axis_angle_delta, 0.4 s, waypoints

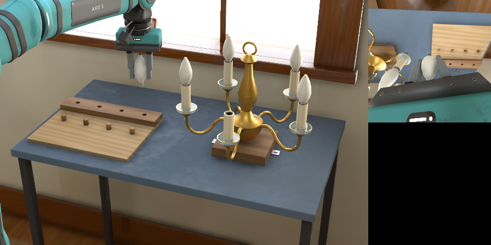R 649 -128 233, 1 1 -100, -21 98 1, 34. Base. Camera -699 -711 912, 82 28 -49, 32 -95 -1

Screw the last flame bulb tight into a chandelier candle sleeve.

position: -5.2 -15.6 3.1; rotation: -0.02 0.02 1.00 20.1; gripper: 3.1
base: 0.0 0.0 0.0
